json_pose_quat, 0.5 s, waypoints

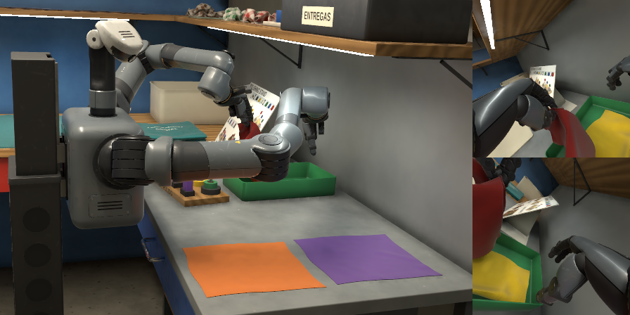R 685 112 166, 27 22 -94, 34 89 30, 70, tips 17 3 124, 27 90 125, 6 90 125, -13 41 67. L 510 209 211, 44 12 -89, -45 -83 -34, 0, tips 16 -47 120, 25 -62 125, 6 -62 122, -14 -43 57. Base. Camera -149 -1466 549, 34 91 -24, 94 -34 5
{"right": {"position": [0.685, 0.112, 0.166], "rotation": [0.112, 0.191, 0.966, 0.136], "gripper": 0.070, "thumb": [0.017, 0.003, 0.124], "index": [0.027, 0.090, 0.125], "middle": [0.006, 0.090, 0.125], "ring": [-0.013, 0.041, 0.067]}, "left": {"position": [0.510, 0.209, 0.211], "rotation": [0.122, -0.935, 0.264, -0.202], "gripper": 0.000, "thumb": [0.016, -0.047, 0.120], "index": [0.025, -0.062, 0.125], "middle": [0.006, -0.062, 0.122], "ring": [-0.014, -0.043, 0.057]}, "base": [0.000, 0.000, 0.000]}

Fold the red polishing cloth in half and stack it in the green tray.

{"right": {"position": [0.658, 0.037, 0.178], "rotation": [-0.010, 0.234, 0.963, 0.129], "gripper": 0.069, "thumb": [0.017, 0.004, 0.124], "index": [0.027, 0.089, 0.124], "ring": [-0.013, 0.041, 0.066]}, "left": {"position": [0.493, 0.184, 0.253], "rotation": [0.140, -0.926, 0.301, -0.180], "thumb": [0.020, -0.068, 0.109], "index": [0.024, -0.044, 0.118], "middle": [0.006, -0.054, 0.118], "ring": [-0.013, -0.043, 0.056]}}
